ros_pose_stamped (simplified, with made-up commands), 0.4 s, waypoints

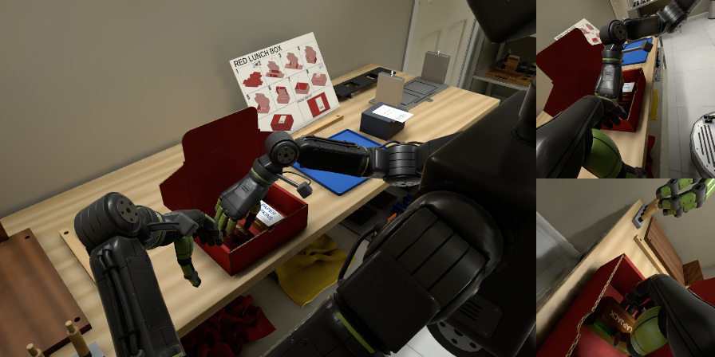R 495 129 849, 25 0 -97, 3 100 1, 30, tips 15 24 124, 21 69 125, 4 69 125, -12 65 121, -28 65 110. L 378 291 961, -18 -21 -96, -51 85 -8, 75, tips 15 -1 124, 21 -92 125, 4 -91 125, -12 -92 122, -27 -93 108. Base. Camera -67 532 1482, 61 -54 -58, -68 -74 -3
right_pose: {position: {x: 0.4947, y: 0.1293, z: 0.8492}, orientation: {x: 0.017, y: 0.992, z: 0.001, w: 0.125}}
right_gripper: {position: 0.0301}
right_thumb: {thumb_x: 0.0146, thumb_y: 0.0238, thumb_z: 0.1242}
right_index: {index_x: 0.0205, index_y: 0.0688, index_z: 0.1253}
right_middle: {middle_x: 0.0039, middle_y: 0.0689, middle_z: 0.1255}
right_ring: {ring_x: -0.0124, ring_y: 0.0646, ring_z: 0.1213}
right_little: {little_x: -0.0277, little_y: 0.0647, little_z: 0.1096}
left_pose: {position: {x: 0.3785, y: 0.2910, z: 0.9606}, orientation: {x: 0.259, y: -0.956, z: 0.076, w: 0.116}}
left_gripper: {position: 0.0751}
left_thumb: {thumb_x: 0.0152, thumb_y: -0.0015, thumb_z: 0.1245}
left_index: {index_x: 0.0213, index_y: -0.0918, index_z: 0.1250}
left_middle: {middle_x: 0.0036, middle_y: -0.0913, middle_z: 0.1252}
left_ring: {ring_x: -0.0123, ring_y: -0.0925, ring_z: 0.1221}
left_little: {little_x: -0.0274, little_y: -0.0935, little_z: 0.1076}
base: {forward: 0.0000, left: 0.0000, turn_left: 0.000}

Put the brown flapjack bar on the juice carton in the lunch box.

right_pose: {position: {x: 0.4942, y: 0.1287, z: 0.8460}, orientation: {x: 0.016, y: 0.992, z: 0.001, w: 0.125}}
right_gripper: {position: 0.0322}
right_thumb: {thumb_x: 0.0143, thumb_y: 0.0216, thumb_z: 0.1242}
right_index: {index_x: 0.0205, index_y: 0.0708, index_z: 0.1252}
right_middle: {middle_x: 0.0042, middle_y: 0.0709, middle_z: 0.1254}
right_ring: {ring_x: -0.0125, ring_y: 0.0668, ring_z: 0.1214}
right_little: {little_x: -0.0277, little_y: 0.0667, little_z: 0.1096}
left_pose: {position: {x: 0.3785, y: 0.2908, z: 0.9606}, orientation: {x: 0.259, y: -0.956, z: 0.075, w: 0.116}}
left_gripper: {position: 0.0746}
left_thumb: {thumb_x: 0.0152, thumb_y: -0.0023, thumb_z: 0.1240}
left_middle: {middle_x: 0.0036, middle_y: -0.0914, middle_z: 0.1252}
left_ring: {ring_x: -0.0131, ring_y: -0.0924, ring_z: 0.1219}
left_little: {little_x: -0.0274, little_y: -0.0932, little_z: 0.1085}
base: {forward: 0.0000, left: 0.0002, turn_left: 0.000}
